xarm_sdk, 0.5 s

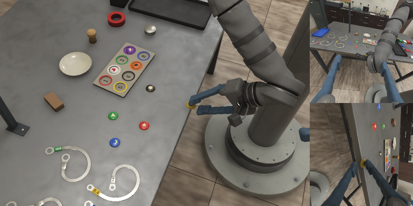R 477 -60 9, 36 -65 -67, 32 -58 74, 26. L 430 184 232, 41 -79 -46, -88 -47 1, 124. Camera 920 271 776, -37 -44 -82, -77 63 1
right.set_servo_cartesian([476.7, -60.3, 8.7, 131.9, 0.1, 28.8])
right.set_gripper_position(178)
left.set_servo_cartesian([429.7, 184.3, 232.1, 179.3, -62.6, -61.6])
left.set_gripper_position(850)

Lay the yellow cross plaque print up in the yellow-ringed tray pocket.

right.set_servo_cartesian([479.9, -66.8, 9.5, 106.0, -0.3, 29.2])
left.set_servo_cartesian([429.7, 184.1, 232.2, 179.3, -62.7, -61.6])
